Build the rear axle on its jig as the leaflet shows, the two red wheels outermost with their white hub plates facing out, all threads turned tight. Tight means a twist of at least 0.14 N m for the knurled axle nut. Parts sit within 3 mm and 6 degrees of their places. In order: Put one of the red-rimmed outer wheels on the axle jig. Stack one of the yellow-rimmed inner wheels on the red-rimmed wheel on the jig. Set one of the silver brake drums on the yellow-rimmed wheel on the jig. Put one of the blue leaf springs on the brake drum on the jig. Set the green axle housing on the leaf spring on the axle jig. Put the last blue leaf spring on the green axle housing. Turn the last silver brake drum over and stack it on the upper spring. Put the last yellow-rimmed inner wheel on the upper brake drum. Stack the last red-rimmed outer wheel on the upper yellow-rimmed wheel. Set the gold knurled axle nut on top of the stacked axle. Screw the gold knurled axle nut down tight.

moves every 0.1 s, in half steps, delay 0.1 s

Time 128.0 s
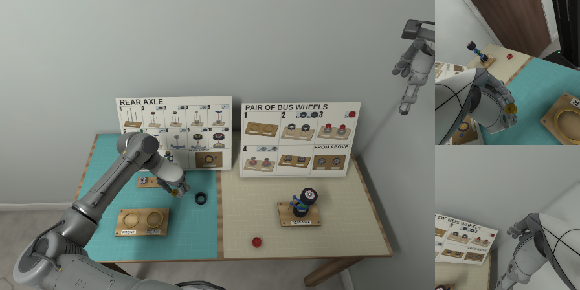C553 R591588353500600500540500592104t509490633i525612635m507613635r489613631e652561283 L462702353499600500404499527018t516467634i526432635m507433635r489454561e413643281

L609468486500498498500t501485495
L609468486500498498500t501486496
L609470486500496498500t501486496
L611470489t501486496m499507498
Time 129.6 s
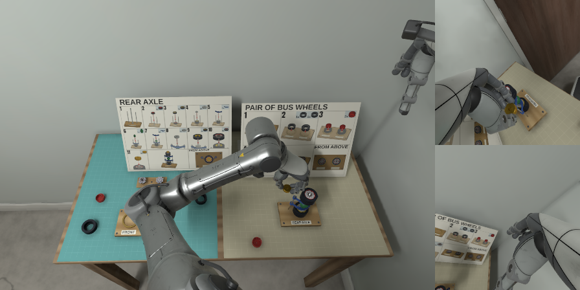C553 R591588353500600500540500592104t509490633i525612635m507613635r489613631e652561283 L553678344499600500402499519018t516467634i526432635m506433635r489453560e454659317

L583498488500498498500t500485495e576518520
L562502491t500485495e559518511
L540502492t500485495
L519502495t500485496
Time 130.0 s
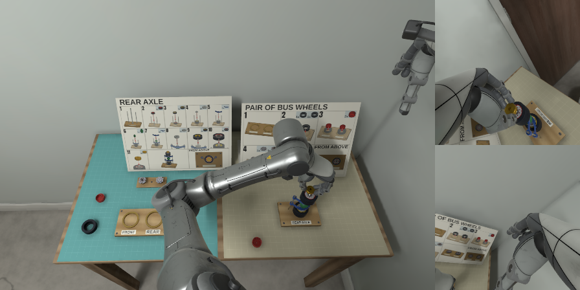C553 R592589353500600500540500592104t509490633i525612635m507613635r489613631e651561283 L569678343500600500402500518018t516467634i526432635m506433635r489453560e469662322

Lt500485496
Lt500485496
Lt500485495
Lt500485495
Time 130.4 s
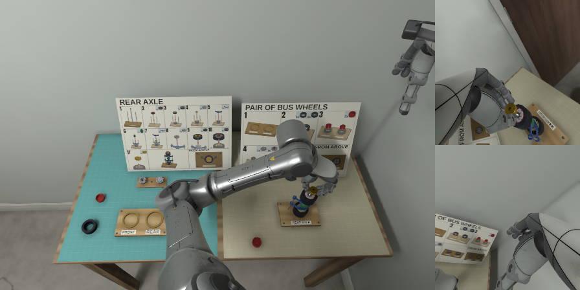C553 R591588353500600500540500592104t509490633i525612635m507613635r489613631e651561283 L570678342500600500402500518018t516467634i526432635m506433635r489453560e471662323

L498504498500498500500t500485495
L496508499t500485496m500506498
L496510499t500485496
L500510498t500486496
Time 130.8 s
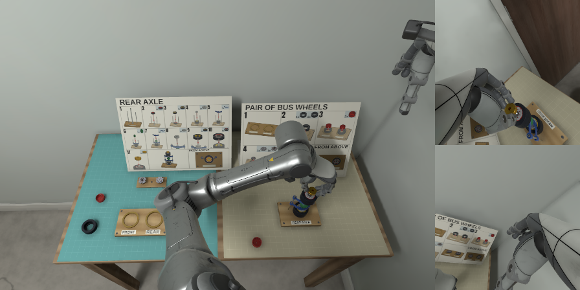C553 R591588353500600500540500592104t509490633i525612635m507613635r489613631e651561283 L570680343500600500402500517018t516467634i526432635m507433635r489453560e470663322

L502510498t500485495
L503510496t499486495
L501506496t499486495
Lt499486495
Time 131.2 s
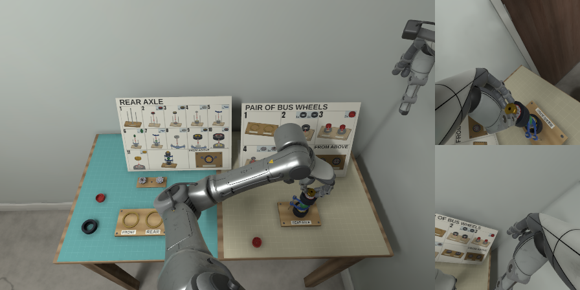C553 R591588353500600500540500592104t509490633i525612635m507613635r489613631e651561283 L570682343500600500402500517018t516467634i526432635m507433635r489453560e470664321

L500498498t499485495
Lt499485496
Lt499486496
Lt499486496
L500498498502508500500t499485495
L500500498502542500500t499485495
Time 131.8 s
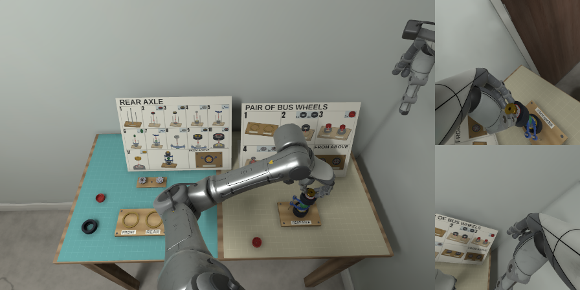C553 R591588353500600500540500592104t509490633i525612635m507613635r489613631e651561283 L570683343500600500402500518018t516467634i526432635m507433635r489453560e470664321

L502500498500580502500t499486496e533454548
L502498500500598502500t499486496
L502498498498604500500t499486496
L502498498498604500500t499486496i499509497
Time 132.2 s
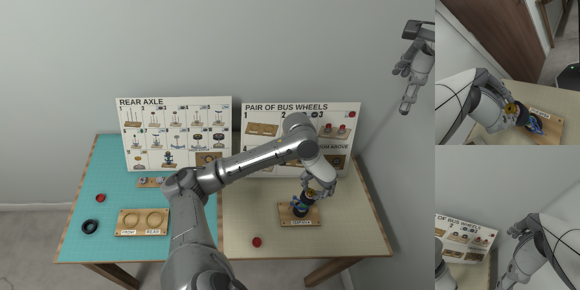C553 R591588353500600500540500592104t509490633i525612635m507613635r489613631e652561283 L570683343500600501427500568018t516466633i526432635m507433635r489453560e475656329

L504498499500604502500t499486496e574420560
L505498497502604502500t499486496e571386567
L502498498500604502500t499485496e575370562
L502498498500602502500t499485496e584374547
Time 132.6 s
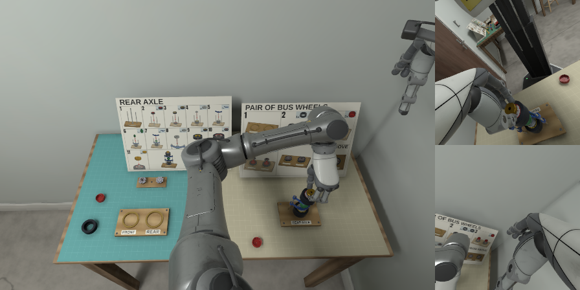C553 R591588353500600500540500592104t509490633i525612635m507613635r489613631e651561283 L570683343500600500494500600018t516467634i526432635m507434635r489453560e489640341

L504498499500602500500t499486496e588376534
L503498496500604500500t499486496e594382520
L503498496500596502500t499490497i498507498m500505498e586390509
L502498498502562502500t500497499i499502499m500502499
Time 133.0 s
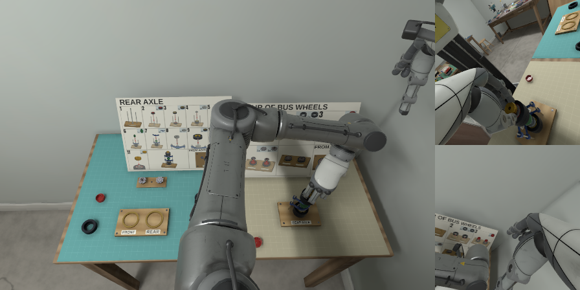C553 R591588353500600500540500592104t509490633i525612635m507613635r489613631e652561283 L570683342501600499564500577018t516466634i526432635m507433635r489453560e505614348

L502496498502520500500t500501500i501500500m500500499e522474499
L500498500500462500500i501500500m500500499
L498500500500414500500t500501500m500500499
L498500500500392500500t500502500i499500500m500499500e432502506
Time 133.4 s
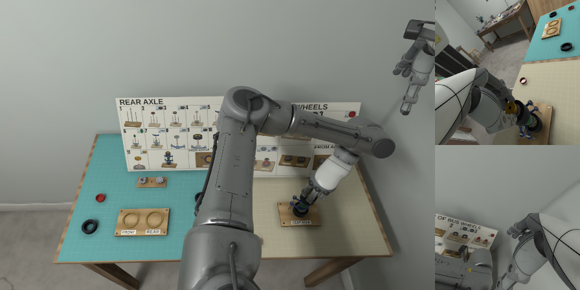C553 R592588353500600500540500592104t509490633i525612635m507613635r489613631e651561283 L571683342500600500562500578021t516467634i528430635m507431635r489453560e510605349

L498498500500386500500t499503500i499498500m500498501
L498496500500386498500t499504500i499496500m500496501
L496496499500386498500t500502500m500497500e398496494
L496498497498386498500t500501500r500501501e398482491
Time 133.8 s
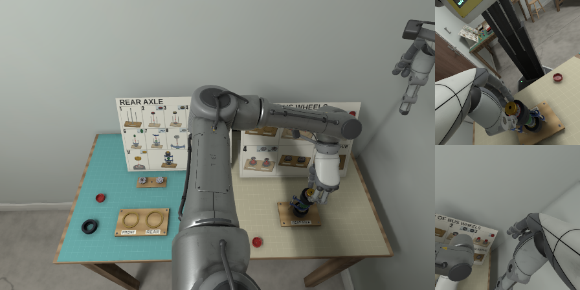C553 R592588353500600500540500592104t509490633i525612635m507613635r489613631e651561283 L571683343499600501485499599027t515471634i526427635m507428636r489453560e494605350

L496498497498388498500t500501500m500498500r500502505
L496500497500398498500r500503507
L498496498502406498500i499500500r500503507e443456487
L499498496501414496500r500501506e457452487
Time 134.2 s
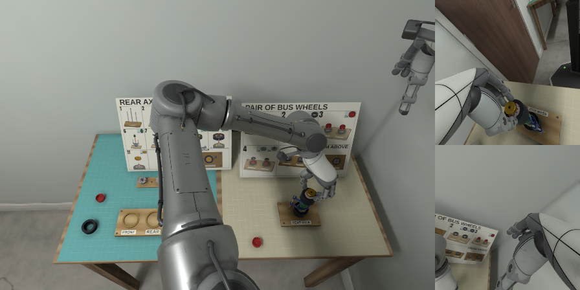C553 R591588353500600500540500592104t509490633i525612635m507613635r489613631e652561283 L570683344498600501420498560030t515472634i526426635m507426636r489456566e475599347

L501496492501424496500r500500504e451502487
Re500504500 L502498488499430496500t500501501e438574480
L502498490501424496500e439618473
L497502493502410498500r500500501e454632469
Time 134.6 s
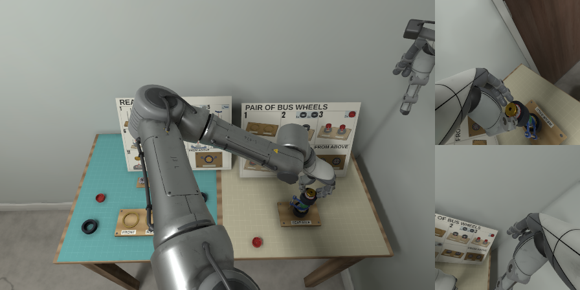C553 R592588353500600500540500592104t509490633i525612635m507613635r489613631e652560283 L570683343498600499400498509031t515473634i525426635m507426636r489456570e464600344

L499498496502398498500
L503498494503390496500
L507498493503386496500t501497500i500502500m500503500e550600491
L505498495504386499500t501494500i500505500m500506500e581588498
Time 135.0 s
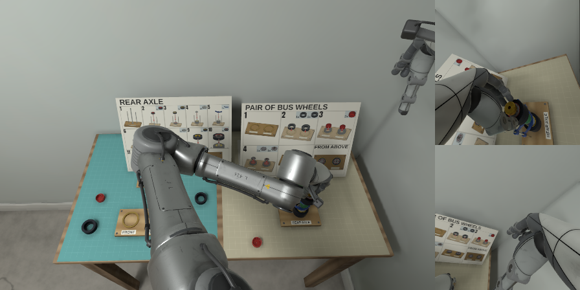C553 R591588353500600500540500592104t509490633i525612635m507613635r489613631e652560283 L569683342500600498421499439031t515473635i525426635m507426636r489456571e460625339

L503498494504398501500t501494500i500505500
L503496494504436501500t501495500i500505500m500506500
Lt500498499i500501499m500501499
L501498496502496502500t501492498i500503499m500504498r500500499
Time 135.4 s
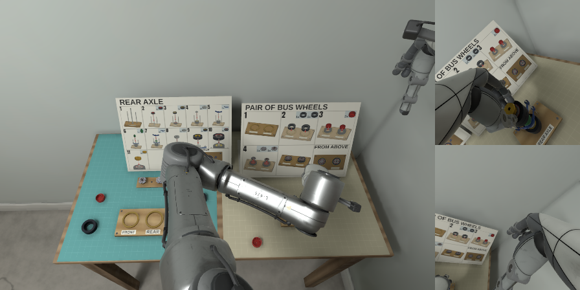C553 R592589353500600500540500592104t509490633i525612635m507613635r489613631e651560283 L570683342501600500468500405021t515468635i526431636m507431636r489456571e474640338

Lt501485495i499505498m500507496r500500497
Lt501488497m500506498
L500498498500510500500t501489497m500506498r500500497
L502498498500550500500t501489497i499506499r500500497e453460505
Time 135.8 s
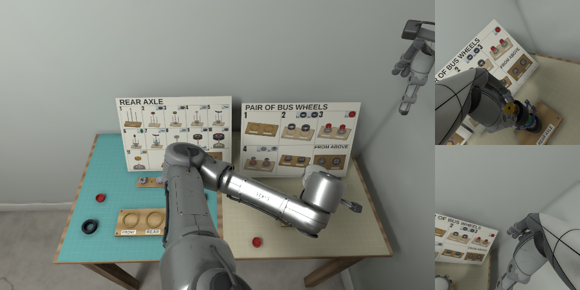C553 R591588353500600500540500592104t509490633i525612635m507613635r489613631e651560283 L570683342500600500467500405019t516466634i525431635m507432635r489456569e475640338

L500498498500590500500t501489497r500500497
L498498498500608500500t501487497r500500497
L500498500498612500500t501486496m499507498r500499497
L500498498498610500500t501484495i499507498m499508497r500499497e468396513
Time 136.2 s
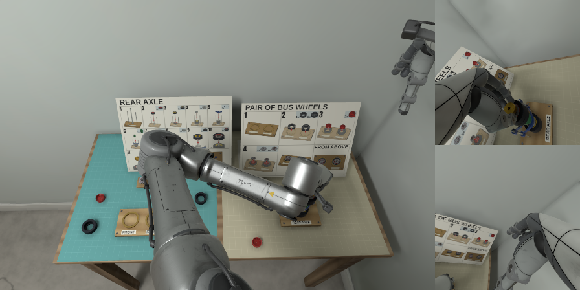C553 R591588353500600500540500592104t509490633i525612635m507613635r489613631e652560283 L569683342498600501418499443018t516466634i525431635m507432635r489456565e463629339

L500498498496606497500t501484495i499508498r500499497
L502498500496594497500t501484495
Re498504502 L502498500498580498500t501484495r500499498e552388528
L502498502498574498500t501484495
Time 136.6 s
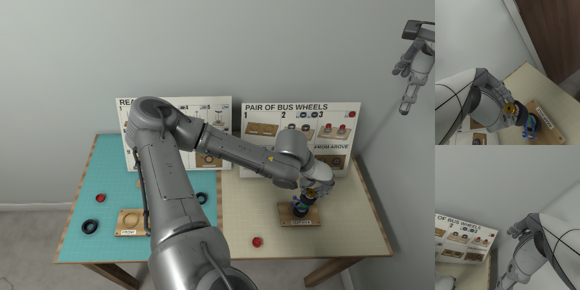C553 R591589353500600500540500592104t509490633i525612635m507613635r489613631e652560283 L570683343499600500401499513018t516466634i526432635m506433635r489455562e461606343

L502498502500576500500t501484495r499499499
Re500504502 L504496501500578502500t500485495i498508497e558504517
L504496499498584502500t500485495i498509497
L504498499498596502500t500485495e580540516
